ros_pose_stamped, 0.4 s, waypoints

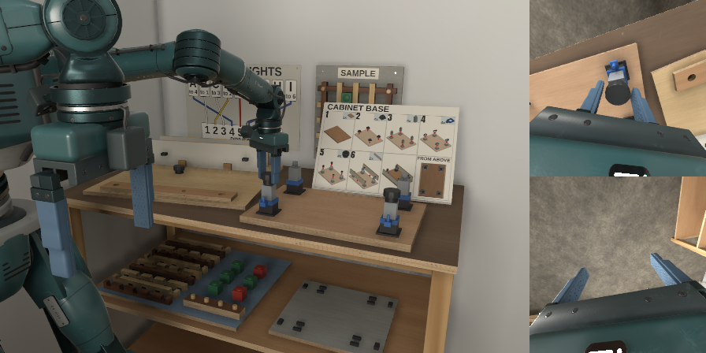R 502 -264 273, 0 0 -100, 0 100 0, 110. L 398 476 120, 0 0 -100, -84 54 0, 48. Base. Camera 803 -603 462, -34 89 -29, 93 36 0
right_pose: {position: {x: 0.5020, y: -0.2645, z: 0.2728}, orientation: {x: 0.000, y: -1.000, z: 0.000, w: 0.000}}
right_gripper: {position: 0.1100}
left_pose: {position: {x: 0.3983, y: 0.4759, z: 0.1199}, orientation: {x: -0.478, y: 0.878, z: 0.001, w: 0.000}}
left_gripper: {position: 0.0479}
base: {forward: 0.0000, left: 0.0000, turn_left: 0.000}

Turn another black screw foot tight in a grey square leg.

right_pose: {position: {x: 0.5019, y: -0.2645, z: 0.2728}, orientation: {x: 0.000, y: -1.000, z: 0.000, w: 0.000}}
left_pose: {position: {x: 0.3984, y: 0.4760, z: 0.1197}, orientation: {x: -0.089, y: 0.996, z: 0.000, w: 0.001}}
left_gripper: {position: 0.0299}
